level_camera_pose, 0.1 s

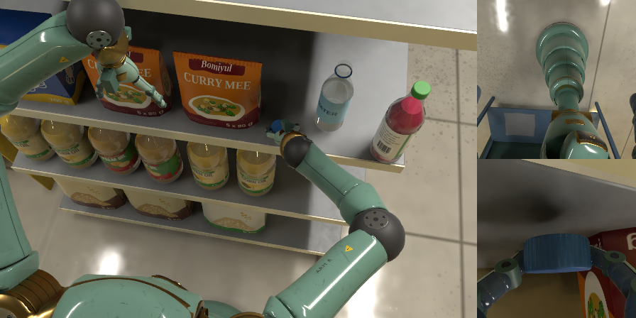R 70 945 528, -18 67 72, -97 0 -25, 28, tips 0 -19 95, 0 20 96. L -182 592 383, 0 100 0, 98 0 -18, 83, tips 0 50 96, 0 -49 97. Camera 1972, -2 90 43, 100 3 0
R517736382482567572403500475028t500500500i500500500 L455648346500600500598500482083t500500500i500500500

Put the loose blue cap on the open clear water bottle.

R520727381484567573402500479013t500517494i500475489
